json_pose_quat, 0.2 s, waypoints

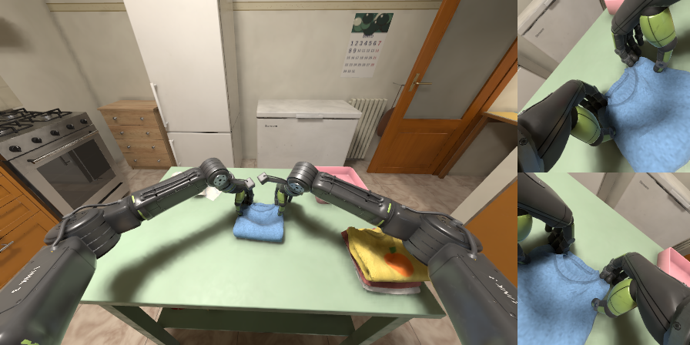R 555 -61 833, -12 12 -99, 99 5 -11, 40, tips 15 20 125, 21 74 125, 4 74 125, -12 75 121, -27 77 109. L 557 66 825, -16 -6 -99, -90 43 12, 40, tips 15 -19 124, 21 -74 125, 4 -74 125, -13 -75 121, -28 -76 109. Base. Camera 111 2 1309, 81 2 -58, 2 -100 0
{"right": {"position": [0.555, -0.061, 0.833], "rotation": [0.082, -0.690, -0.719, -0.002], "gripper": 0.040, "thumb": [0.015, 0.020, 0.125], "index": [0.021, 0.074, 0.125], "middle": [0.004, 0.074, 0.125], "ring": [-0.012, 0.075, 0.121], "little": [-0.027, 0.077, 0.109]}, "left": {"position": [0.557, 0.066, 0.825], "rotation": [0.082, 0.533, -0.842, -0.016], "gripper": 0.040, "thumb": [0.015, -0.019, 0.124], "index": [0.021, -0.074, 0.125], "middle": [0.004, -0.074, 0.125], "ring": [-0.013, -0.075, 0.121], "little": [-0.028, -0.076, 0.109]}, "base": [0.000, 0.000, 0.000]}

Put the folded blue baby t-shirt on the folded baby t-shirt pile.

{"right": {"position": [0.555, -0.061, 0.831], "thumb": [0.015, 0.019, 0.125], "ring": [-0.012, 0.074, 0.121], "little": [-0.027, 0.076, 0.109]}, "left": {"position": [0.558, 0.066, 0.821], "rotation": [0.082, 0.533, -0.842, -0.017], "little": [-0.028, -0.077, 0.109]}}
